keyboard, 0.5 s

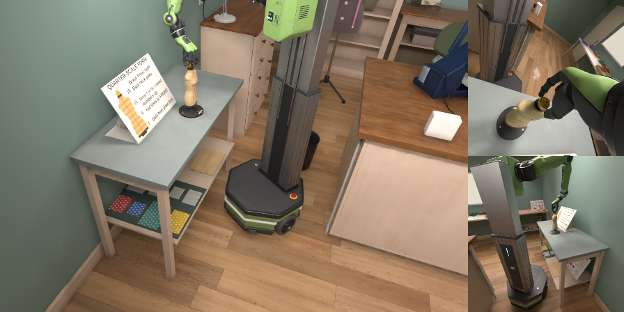R -171 753 1614, -1 100 -2, 82 0 -57, 11, tips 1 28 124, 29 64 126, 7 45 69, -11 42 61. Base. Camera 1811, 4 64 77, 100 -6 0

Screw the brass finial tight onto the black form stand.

> x11 thumb 15 10 0 index -8 -11 -3
